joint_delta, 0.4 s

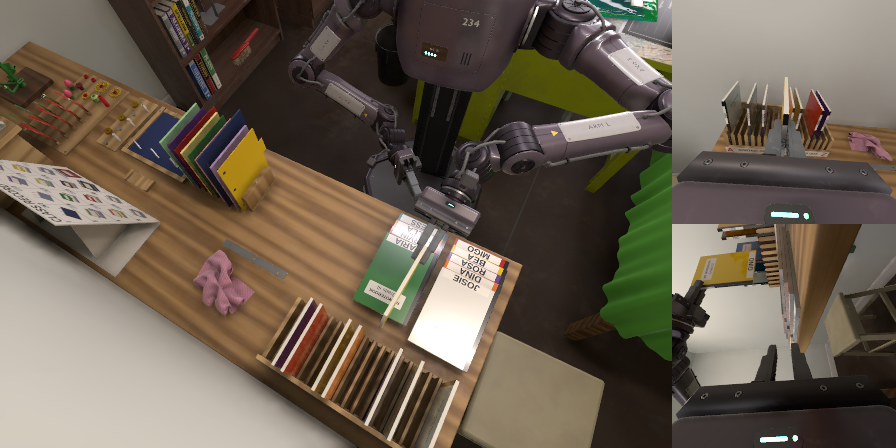R joints 17 41 -92 113 50 0 -66, 383 33 29, 78 63 0, 0 0 -100, 20. L joints 95 50 -95 113 -24 -49 -65, 658 100 283, 95 -18 -26, -17 -98 5, 6. Torso joints 625. Base. Camera 929 99 950, -37 -23 -90, -40 92 -8

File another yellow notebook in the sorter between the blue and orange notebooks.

R500500500499500501500500 L502490475499547442463494 B500500500
